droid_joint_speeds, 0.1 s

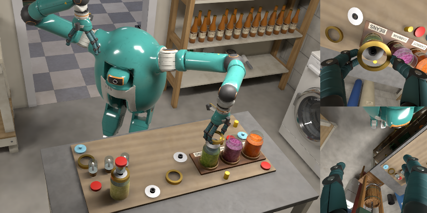R joints 129 60 -51 106 136 -115 3, 281 -115 398, 0 0 -100, 0 100 0, 126, tips 0 -75 146, 12 74 147, -12 74 147. L joints 122 113 -103 91 -75 96 149, 361 566 194, 0 0 -100, -84 54 0, 65, tips 0 43 145, 12 -39 146, -12 -38 146. Torso joints 463. Base. Camera 1560 622 1259, -75 -20 -63, -34 94 10

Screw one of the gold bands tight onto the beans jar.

[0.01, 0.00, 0.00, 0.01, 0.01, 0.00, 0.01, 0.00, 0.000, 0.000, 0.000, 0.000, 0.000, 0.000, 0.000, 0.000, 0.000, -0.14, 0.01, -0.07, 0.07, 0.00, -0.23, -0.01, 0.60, 0.000, 0.000, 0.000, 0.000, 0.000, 0.000, 0.000, 0.000, 0.000, 0.000, 0.000, 0.000, 0.00]
